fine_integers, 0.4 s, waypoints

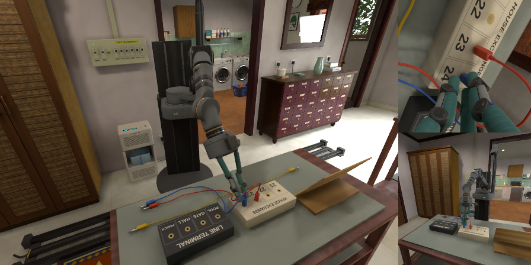R 758 134 78, 57 24 -79, 0 96 29, 14. Base. Camera 1175 -50 521, -89 13 -44, 17 98 -4
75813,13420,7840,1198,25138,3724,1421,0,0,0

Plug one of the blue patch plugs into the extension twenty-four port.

75807,13419,7825,1192,25155,3719,2742,-19,57,1
